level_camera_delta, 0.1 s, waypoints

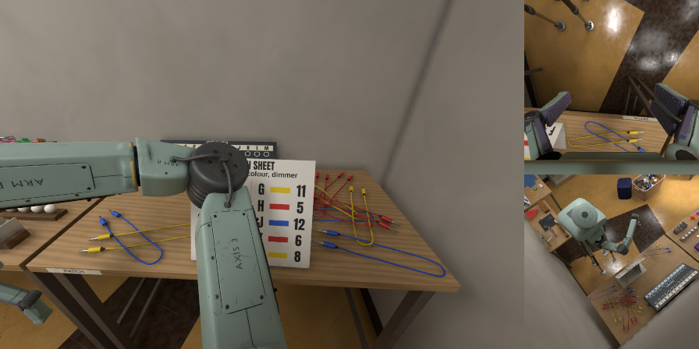R -399 347 150, 0 100 0, -100 0 -5, 120. Base. Head -3 31. Camera 1337, 0 51 86, 100 0 0

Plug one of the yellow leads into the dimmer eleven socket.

R505497506
